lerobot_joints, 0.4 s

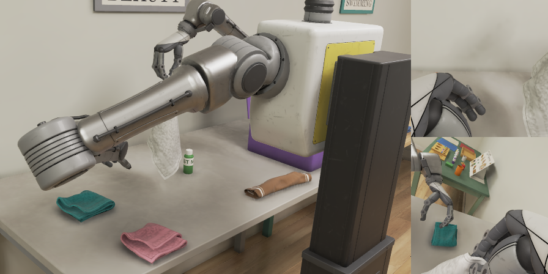R joints 61 37 -35 117 78 -85 11, 579 -18 383, -5 3 -100, 35 94 1, 0, tips 18 48 132, 24 63 136, 6 60 134, -11 57 131. L joints 14 71 -47 126 45 -18 74, 508 212 171, -8 -75 -66, -100 10 1, 53, tips 13 -16 134, 25 -85 135, 7 -86 135, -12 -86 131. Torso joints 826. Base. Camera -529 952 667, 66 -69 -31, -71 -70 7
{"right_j1.pos": 60.7, "right_j2.pos": 37.0, "right_j3.pos": -35.1, "right_j4.pos": 117.1, "right_j5.pos": 78.1, "right_j6.pos": -85.1, "right_j7.pos": 11.2, "right_grip.pos": 0, "right_thumb_x.pos": 18.3, "right_thumb_y.pos": 47.9, "right_thumb_z.pos": 131.9, "right_index_x.pos": 24.1, "right_index_y.pos": 63.0, "right_index_z.pos": 135.9, "right_middle_x.pos": 6.0, "right_middle_y.pos": 60.4, "right_middle_z.pos": 134.1, "right_ring_x.pos": -11.1, "right_ring_y.pos": 56.5, "right_ring_z.pos": 131.2, "left_j1.pos": 13.7, "left_j2.pos": 71.3, "left_j3.pos": -46.9, "left_j4.pos": 126.2, "left_j5.pos": 44.5, "left_j6.pos": -18.4, "left_j7.pos": 74.3, "left_grip.pos": 51, "left_thumb_x.pos": 13.0, "left_thumb_y.pos": -16.5, "left_thumb_z.pos": 133.9, "left_index_x.pos": 25.1, "left_index_y.pos": -85.3, "left_index_z.pos": 135.2, "left_middle_x.pos": 6.7, "left_middle_y.pos": -85.7, "left_middle_z.pos": 135.4, "left_ring_x.pos": -11.7, "left_ring_y.pos": -86.0, "left_ring_z.pos": 131.5, "t1.pos": 826.1, "forward.pos": 0.0, "left.pos": 0.0, "turn_left.pos": 0.0}

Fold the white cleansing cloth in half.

{"right_j1.pos": 59.7, "right_j2.pos": 38.2, "right_j3.pos": -33.5, "right_j4.pos": 118.9, "right_j5.pos": 87.5, "right_j6.pos": -86.6, "right_j7.pos": -0.2, "right_grip.pos": 0, "right_thumb_x.pos": 19.2, "right_thumb_y.pos": 61.2, "right_thumb_z.pos": 126.7, "right_index_x.pos": 22.4, "right_index_y.pos": 48.8, "right_index_z.pos": 130.7, "right_middle_x.pos": 6.0, "right_middle_y.pos": 57.3, "right_middle_z.pos": 132.3, "right_ring_x.pos": -11.1, "right_ring_y.pos": 57.1, "right_ring_z.pos": 131.2, "left_j1.pos": 10.6, "left_j2.pos": 70.5, "left_j3.pos": -44.9, "left_j4.pos": 126.5, "left_j5.pos": 43.1, "left_j6.pos": -17.2, "left_j7.pos": 75.6, "left_grip.pos": 51, "left_thumb_x.pos": 13.5, "left_thumb_y.pos": -16.6, "left_thumb_z.pos": 133.9, "left_index_x.pos": 25.0, "left_index_y.pos": -85.5, "left_index_z.pos": 135.3, "left_middle_x.pos": 6.7, "left_middle_y.pos": -85.7, "left_middle_z.pos": 135.3, "left_ring_x.pos": -11.6, "left_ring_y.pos": -86.1, "left_ring_z.pos": 131.5, "t1.pos": 826.2, "forward.pos": 0.0, "left.pos": -0.1, "turn_left.pos": 0.0}
